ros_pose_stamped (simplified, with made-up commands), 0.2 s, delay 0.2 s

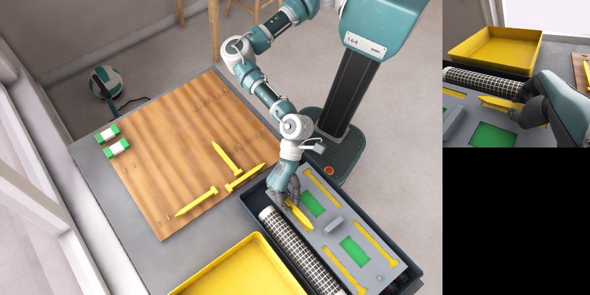R 638 103 81, 18 59 -79, 96 -29 0, 2, tips 15 35 124, 16 59 125, 7 45 63, -10 42 56, -22 41 51. Base. Camera 1013 169 1005, -38 -32 -87, -60 80 -3
pose: {position: {x: 0.6375, y: 0.1028, z: 0.0808}, orientation: {x: -0.758, y: -0.565, z: -0.261, w: 0.193}}
gripper: {position: 0.0022}
thumb: {thumb_x: 0.0149, thumb_y: 0.0349, thumb_z: 0.1238}
index: {index_x: 0.0157, index_y: 0.0592, index_z: 0.1250}
middle: {middle_x: 0.0067, middle_y: 0.0451, middle_z: 0.0626}
ring: {ring_x: -0.0104, ring_y: 0.0424, ring_z: 0.0559}
little: {little_x: -0.0220, little_y: 0.0415, little_z: 0.0508}
base: {forward: 0.0000, left: 0.0000, turn_left: 0.000}

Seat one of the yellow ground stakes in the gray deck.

pose: {position: {x: 0.6377, y: 0.1034, z: 0.0748}, orientation: {x: -0.765, y: -0.560, z: -0.262, w: 0.180}}
gripper: {position: 0.0001}
thumb: {thumb_x: 0.0158, thumb_y: 0.0438, thumb_z: 0.1208}
index: {index_x: 0.0169, index_y: 0.0500, index_z: 0.1221}
middle: {middle_x: 0.0067, middle_y: 0.0451, middle_z: 0.0624}
ring: {ring_x: -0.0107, ring_y: 0.0426, ring_z: 0.0556}
little: {little_x: -0.0213, little_y: 0.0406, little_z: 0.0514}
base: {forward: 0.0000, left: -0.0001, turn_left: 0.000}
